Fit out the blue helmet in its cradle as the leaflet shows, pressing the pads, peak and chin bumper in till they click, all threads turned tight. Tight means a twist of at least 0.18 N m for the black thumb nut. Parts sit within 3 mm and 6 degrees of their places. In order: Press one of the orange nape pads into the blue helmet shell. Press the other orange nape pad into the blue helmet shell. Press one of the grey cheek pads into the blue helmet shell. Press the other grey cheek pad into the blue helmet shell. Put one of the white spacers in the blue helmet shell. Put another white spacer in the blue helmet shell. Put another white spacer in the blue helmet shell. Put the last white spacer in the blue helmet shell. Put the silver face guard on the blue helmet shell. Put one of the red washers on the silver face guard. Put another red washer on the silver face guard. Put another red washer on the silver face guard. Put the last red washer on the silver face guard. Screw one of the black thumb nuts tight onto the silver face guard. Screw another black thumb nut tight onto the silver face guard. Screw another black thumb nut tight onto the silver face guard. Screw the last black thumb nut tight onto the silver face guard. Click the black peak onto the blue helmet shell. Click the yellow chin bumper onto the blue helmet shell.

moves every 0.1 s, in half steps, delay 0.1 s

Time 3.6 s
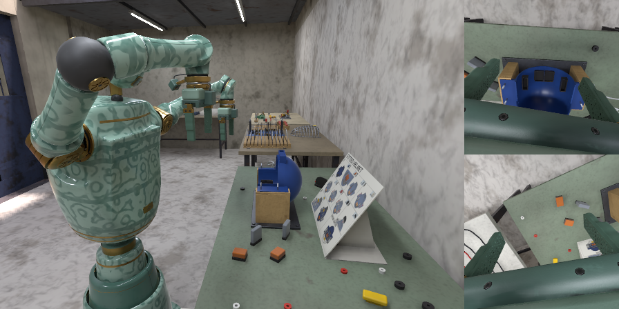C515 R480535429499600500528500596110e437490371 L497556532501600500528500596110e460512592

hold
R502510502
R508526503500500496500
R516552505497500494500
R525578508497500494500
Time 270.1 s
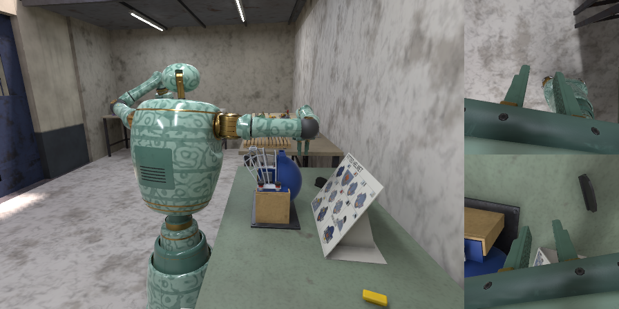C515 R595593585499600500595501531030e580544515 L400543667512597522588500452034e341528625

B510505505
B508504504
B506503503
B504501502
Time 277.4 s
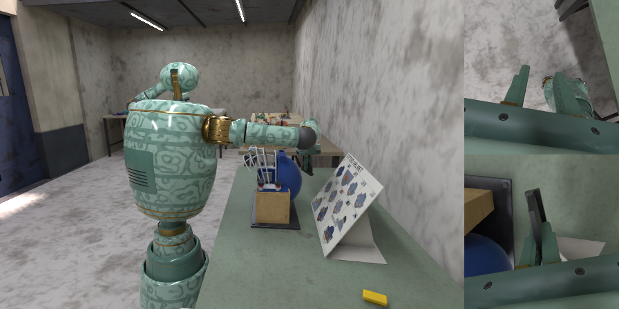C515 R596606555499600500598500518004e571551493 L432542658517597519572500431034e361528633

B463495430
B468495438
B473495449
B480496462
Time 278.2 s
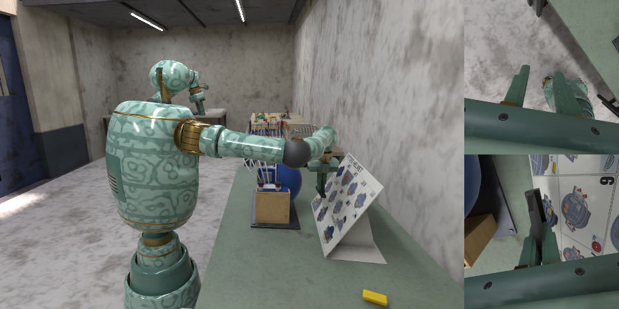C515 R592606497500600501600500493004e549551438 L458542637521597514553501415034e385528630

hold
hold
hold
hold
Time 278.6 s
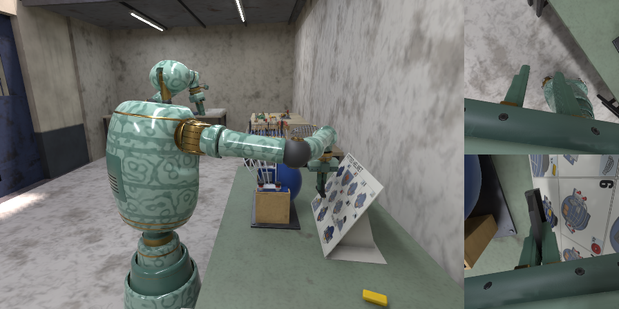C515 R592606497500600500600500493004e550551438 L458542637521597514553500415034e385528630

R491486509
R480470518
R467444531
R457426538
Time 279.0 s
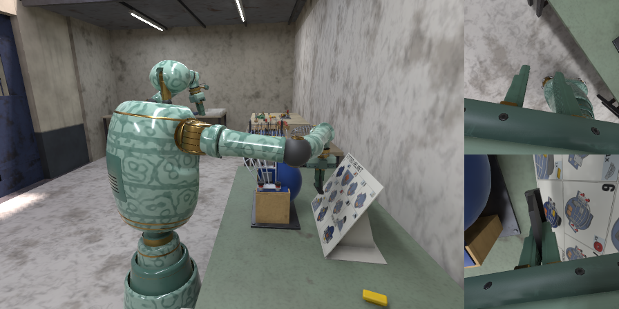C515 R589602500500600500600500493004e550550439 L458543637521597514553500415034e385528630

R454414542
R454412544
R454414544
R454414544500502502500
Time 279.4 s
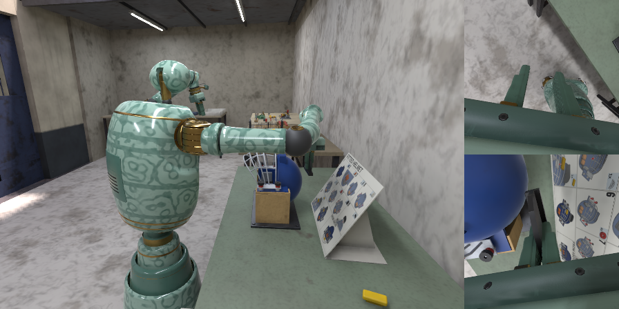C515 R580585509500600500600500493004e551543442 L458543637521597514553500415034e385528630

R450418547
R444422551500502500500
R439432554500502500500
R433444556500504500500
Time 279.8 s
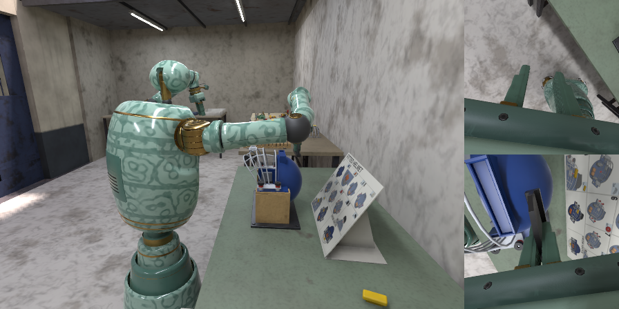C515 R569568519500600500600500492004e552534450 L458543637521597514553500415034e385528630

R436480552500504500500
R446514543500504500500
R468534525
R489534509
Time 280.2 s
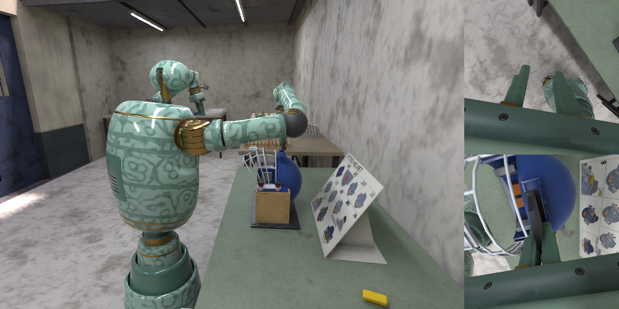C515 R557566529500600500599500489004e552531459 L458543638521597514553500415034e385528630

R498522500500500502500
hold
hold
hold
R502502500500500498500
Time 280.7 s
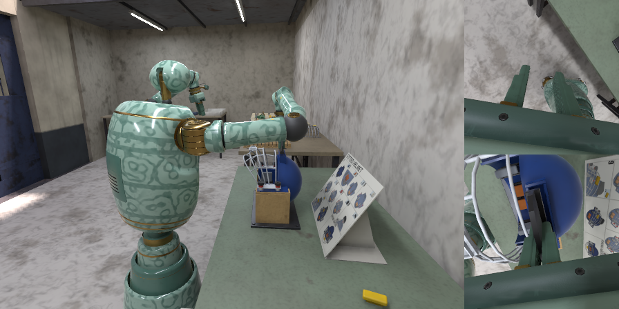C515 R556569529499600500599501489004e553534460 L458543637521597514553500415034e385528630

R502506502
R502510502500500498500
R500510500
R500510498
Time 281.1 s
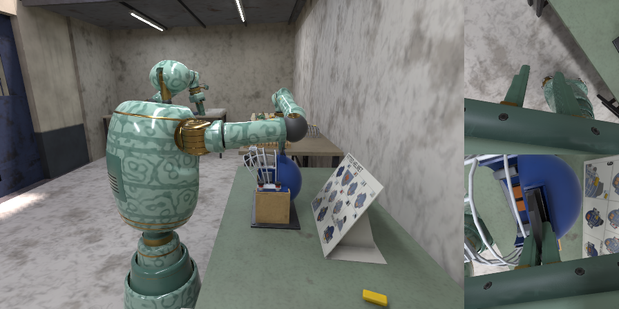C515 R556571530501600500599499489004e553535460 L458543638521597514553500415034e385528630

R500506500
R500506500e500512502
hold
hold
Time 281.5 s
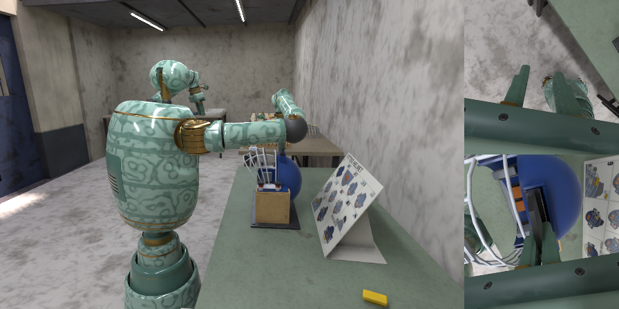C515 R556571529501600500599499489004e553536460 L458543637521597514553500415034e385528630

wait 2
R500508500
hold
R502506498
R500506498
R498506498
R498506500
R502506502
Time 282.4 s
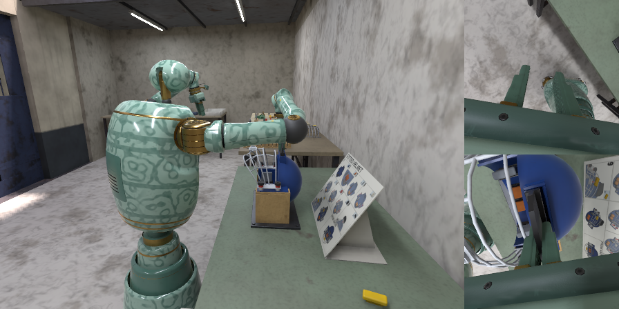C515 R556571530501600500599499489004e553536460 L457543637521597514553500415034e385528630

hold
R502506500
R502506498
R504506496
hold
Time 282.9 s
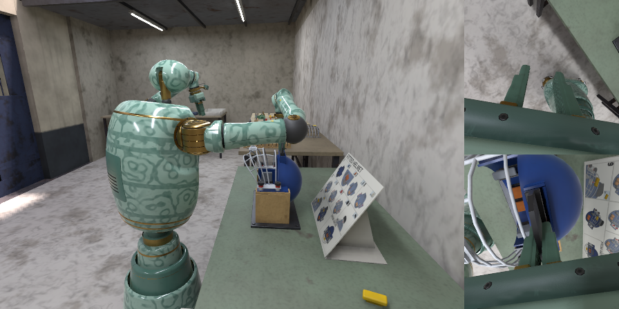C515 R556571530500600500599500489004e553536460 L457543637521597514553500415034e385528630

R500506496
R498506496
R497506494
R496506498
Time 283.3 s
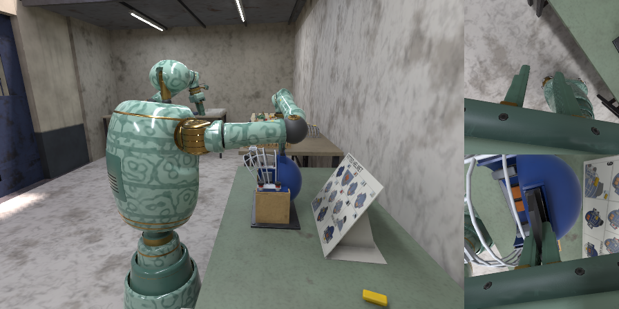C515 R557571529501600500599499489004e553536460 L458543637521597514553500415034e385528630

R496506500
R494508503
R496506504
R499506506
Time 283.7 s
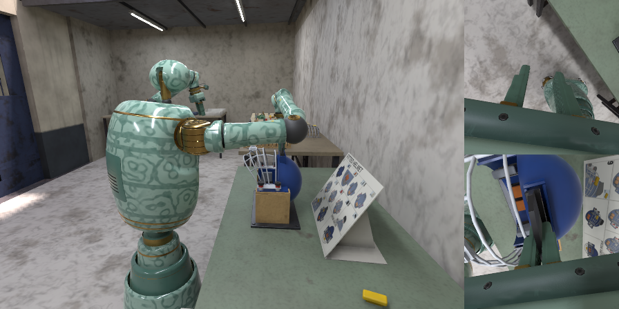C515 R556571529501600500599499489004e553536460 L458542637521597514553500415034e385528630

hold
R500506504
R502506504
R504506502
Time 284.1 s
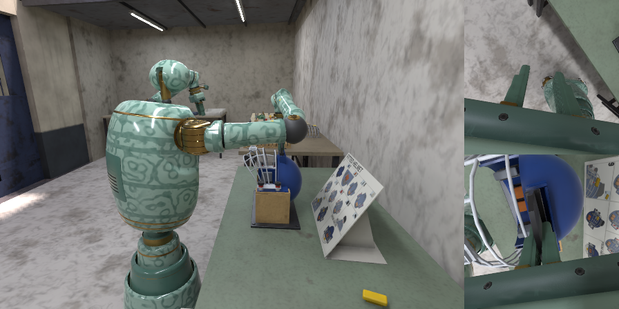C515 R556571530501600500599499489004e553536461 L457542637521597514553500415034e385528630

R506506499
R506506497
R508508497
R508506495
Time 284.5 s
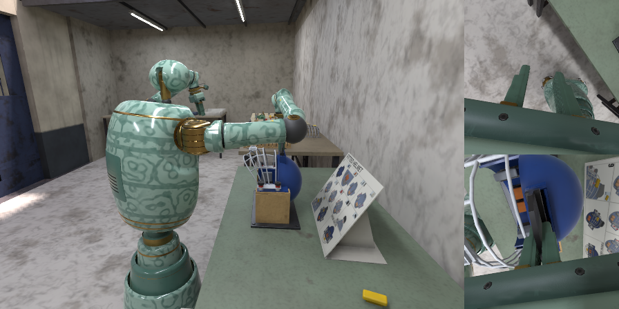C515 R556572530500600500599500489004e553536461 L457543637521597514553500415034e385528630

R505506493
R503506494
hold
R500508498
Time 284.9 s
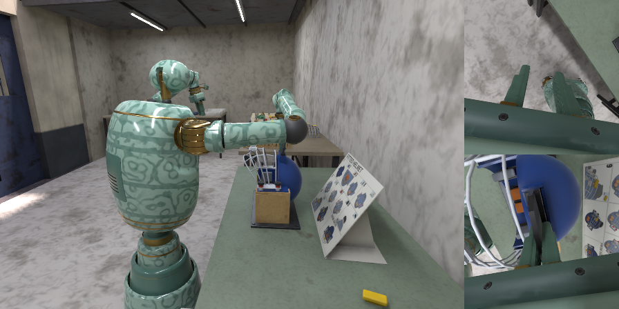C515 R557572530501600501599500489004e553537460 L457543637521597514553500415034e385528630

hold
R500502500498498500500
R500504500
R500506500496500500500
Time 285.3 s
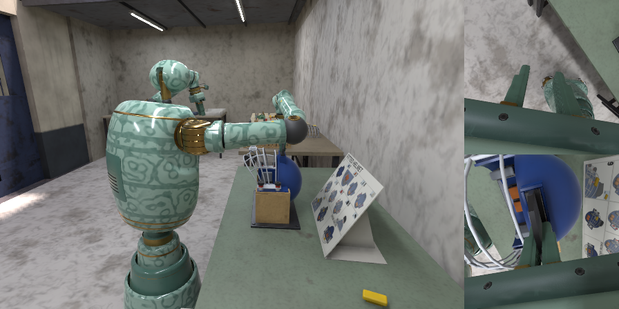C515 R557573529500600499599500489004e553537460 L458542637521597514553500415034e385528630

R500508498494500501500
R500510498
R500512496494500501500
hold
